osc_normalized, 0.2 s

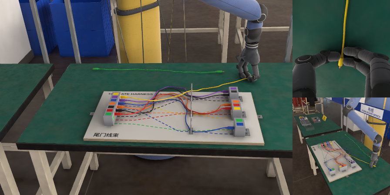R 747 20 -2, 0 0 -100, -94 33 0, 5, tips 0 -13 154, 15 14 156, -15 15 156. Base. Camera 1666 -1317 882, -68 51 -52, 62 78 -6

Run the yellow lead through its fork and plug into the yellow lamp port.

[-0.001, 0.000, 0.049, 0.000, 0.000, 0.000, 1.00, 0.000, 0.018, 0.000, 0.000, -0.015, 0.002, 0.000, -0.022, 0.004, 0.000, 0.000, 0.000]
